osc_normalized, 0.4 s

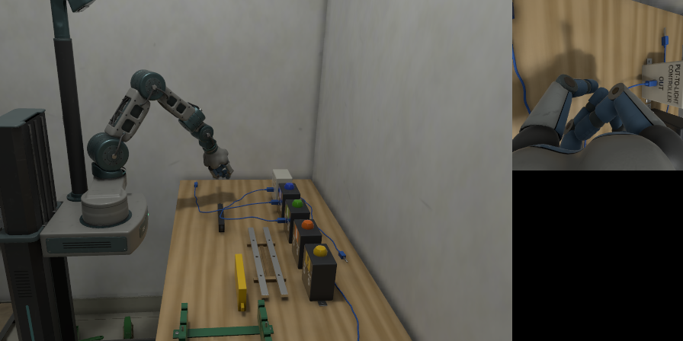R 457 456 117, 37 39 -84, 73 -69 1, 4, tips 0 -12 157, -23 0 99, 0 11 157, 10 0 138. Base. Camera 373 -1263 770, 12 93 -34, 99 -11 4

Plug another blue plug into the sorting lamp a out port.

[-0.413, 0.397, -0.125, 0.015, 0.005, 0.586, 0.95, 0.000, 0.000, 0.000, 0.000, 0.000, 0.000, 0.000, 0.000, 0.000, 0.000, 0.000, 0.000, 0.000, 0.000, 0.000]
